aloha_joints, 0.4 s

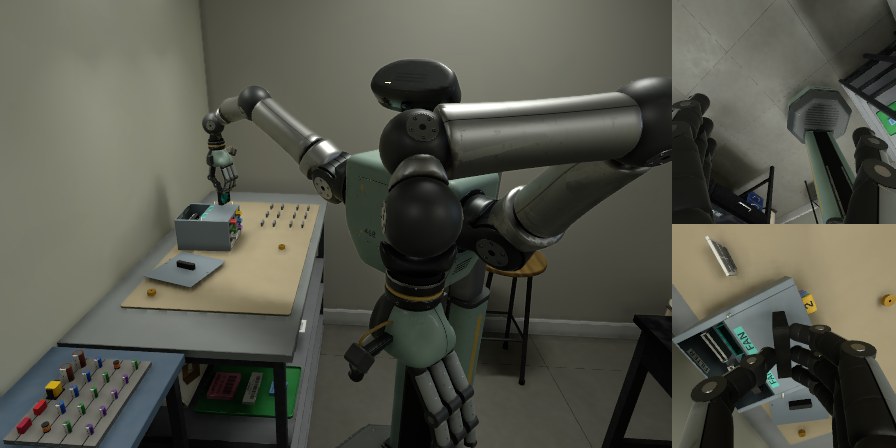R joints -19 123 -102 56 59 59 20, 87 -845 209, -4 5 -100, -43 90 6, 9, tips 0 -15 144, 23 13 146, 0 12 147, -23 12 146. L joints -24 142 34 100 -79 45 -139, 495 341 330, 0 0 -100, 0 -100 0, 126, tips 0 76 145, 23 -74 147, 0 -74 147, -23 -74 147. Torso joints 693. Base. Camera 818 574 718, -62 -68 -39, -74 67 2
[-0.421, 2.474, 0.601, 1.744, -1.371, 0.781, -2.419, 1.00, 0.000, 0.076, 0.145, 0.023, -0.074, 0.147, 0.000, -0.074, 0.147, -0.023, -0.074, 0.147, -0.330, 2.149, -1.785, 0.984, 1.026, 1.026, 0.348, 0.07, 0.000, -0.015, 0.144, 0.023, 0.013, 0.146, 0.000, 0.012, 0.147, -0.023, 0.012, 0.146, 0.693, 0.000, 0.000, 0.000]

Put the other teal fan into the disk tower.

[-0.420, 2.472, 0.599, 1.743, -1.371, 0.780, -2.422, 1.00, 0.000, 0.076, 0.145, 0.023, -0.074, 0.147, 0.000, -0.074, 0.147, -0.023, -0.074, 0.147, -0.272, 2.004, -1.681, 0.694, 1.040, 1.192, 0.162, 0.00, 0.000, -0.006, 0.141, 0.023, 0.008, 0.144, 0.000, 0.004, 0.144, -0.023, 0.007, 0.145, 0.693, 0.000, 0.000, 0.000]
